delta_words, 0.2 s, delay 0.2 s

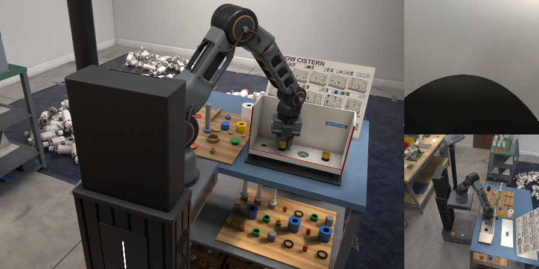R 305 617 1065, 0 100 0, 99 0 -14, 27. Base. Camera 701, 2 48 88, 100 -3 0

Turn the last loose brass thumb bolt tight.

R left 6 away 4 cw 44 open 15 B500500500
